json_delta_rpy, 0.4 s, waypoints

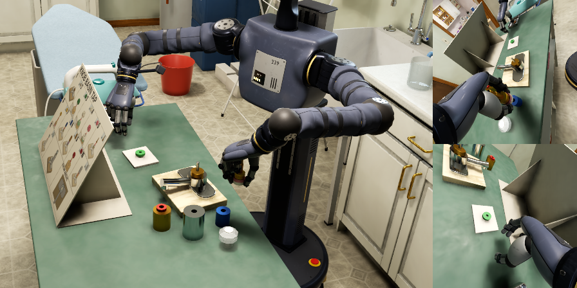R 549 -207 64, -1 0 -100, 85 53 -1, 48, tips 15 15 124, 24 78 126, 6 78 125, -10 41 65, -22 39 60. L 597 294 137, 0 0 -100, -25 97 0, 22, tips 15 -27 125, 23 -64 125, 7 -64 125, -10 -43 56, -22 -42 51. Camera 1540 1026 919, -66 -57 -50, -68 73 6

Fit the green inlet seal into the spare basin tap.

{"right": {"position": {"x": 21.5, "y": 90.1, "z": -10.1}, "rotation": {"roll": -0.1, "pitch": -0.4, "yaw": 2.9}, "thumb": {"thumb_x": -0.1, "thumb_y": 0.1, "thumb_z": 0.0}, "index": {"index_x": 0.0, "index_y": 0.1, "index_z": 0.0}, "middle": {"middle_x": 0.0, "middle_y": 0.1, "middle_z": 0.0}, "ring": {"ring_x": 0.0, "ring_y": -1.0, "ring_z": 1.0}, "little": {"little_x": 0.2, "little_y": 0.1, "little_z": 0.2}}, "left": {"position": {"x": -0.1, "y": 0.0, "z": 0.4}, "grip": 0.07, "thumb": {"thumb_x": 1.1, "thumb_y": -12.0, "thumb_z": -3.0}, "index": {"index_x": -0.7, "index_y": 5.9, "index_z": -1.9}, "middle": {"middle_x": -1.0, "middle_y": 5.7, "middle_z": -1.7}, "ring": {"ring_x": -0.2, "ring_y": 0.6, "ring_z": 0.2}, "little": {"little_x": 0.6, "little_y": 0.4, "little_z": 0.0}}}
